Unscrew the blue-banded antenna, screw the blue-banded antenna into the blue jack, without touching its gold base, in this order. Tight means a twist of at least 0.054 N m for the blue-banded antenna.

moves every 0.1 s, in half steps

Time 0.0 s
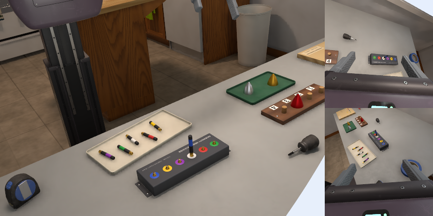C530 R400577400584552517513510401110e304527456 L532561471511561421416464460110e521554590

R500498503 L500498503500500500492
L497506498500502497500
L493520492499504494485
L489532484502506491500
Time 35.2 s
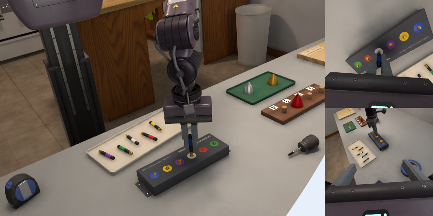C530 R400577399584552517513511401110e304526457 L506629424500600500400500499009e514530492

L499494504500392500500
L499494504500392500500
L499494504500392500500
L499494504500392500500e492508497
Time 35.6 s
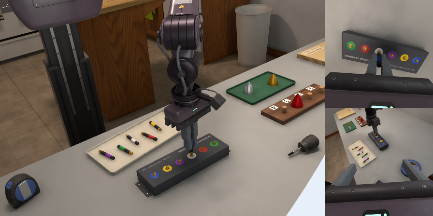C530 R400577399584552517513511401110e304526457 L506629424500600500433500425009e514535494

L499494504499392502500e495496494
L498494503500392500500
L498494503502390501500e487502490
L499494504499390502500e495492494
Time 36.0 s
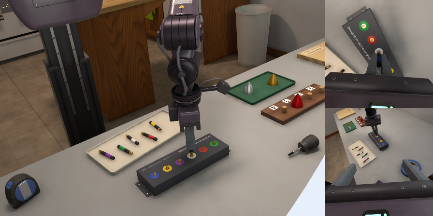C530 R400577399584552517513511401110e304526457 L506629424500600500511500401009e514535494

L499494504500392500500
L499494504502392501500e489502494
L499494504499392502500e495498494
L499494504499392502500e495500494
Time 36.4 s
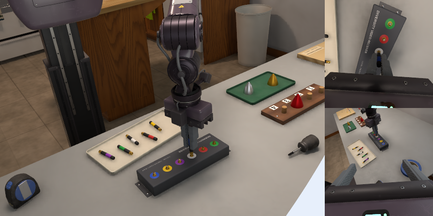C530 R400577399584552517513511401110e304526457 L506629424500600500581500441009e514534494

L499494504500390500500
L499494504500390500500
L500494503499392502500
L500494503499392502500
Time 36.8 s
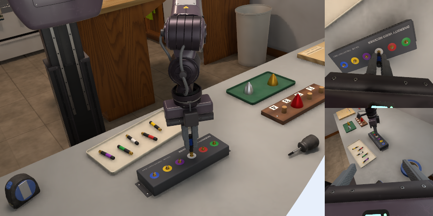C530 R400577400584552517513511401110e304526457 L506629424500600500598500521009e513538494

L499494504499398502500
L499498504500438500500
L502502504500480500500
hold
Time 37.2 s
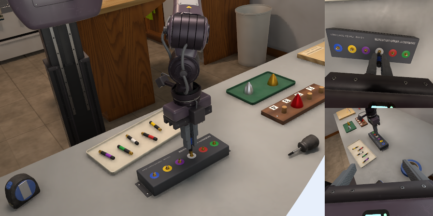C530 R400577400584552517513511401110e304526457 L506628424500600500583500556009e513540495

hold
L501492506
L498484503
L485474493500504500500e488476483
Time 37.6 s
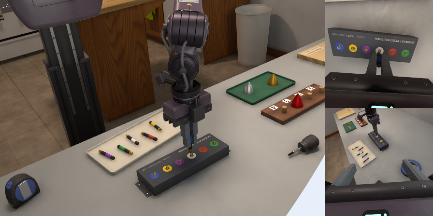C530 R400577400584552517513510401110e304526457 L505626423500600499583500556009e514540495

L469470484500506500500e476466469
L449476468500510500500e451468452
L432486458500512500500e428468443
L424496452500512500500e408474443
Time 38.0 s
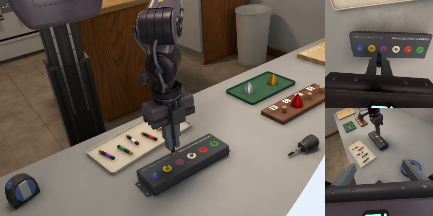C530 R400577400584552517513511401110e304526457 L492622415500600500587500549009e505532487

L430504454500512500500e395494450
L449514468498510499500
L469520484498508499500
L487518498
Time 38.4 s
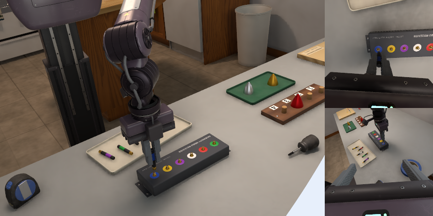C530 R400577400584552517513511401110e304526457 L482626408500600500590500543009e487533479

L498512503
hold
hold
hold
hold
